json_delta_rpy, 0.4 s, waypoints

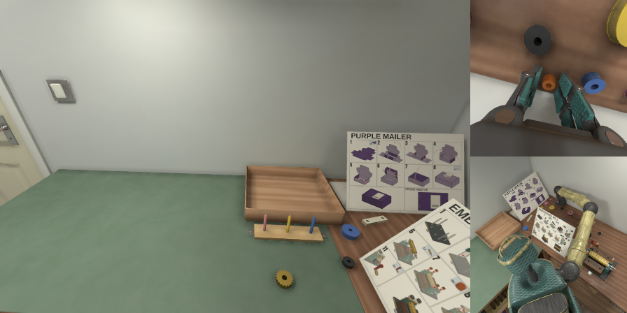R 946 -490 24, 13 -21 -97, 86 51 1, 35. Base. Camera 127 49 597, 74 48 -47, 55 -84 0

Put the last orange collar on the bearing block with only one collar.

{"arm": {"position": {"x": 0.2, "y": -0.1, "z": 0.8}, "grip": 0.09}}
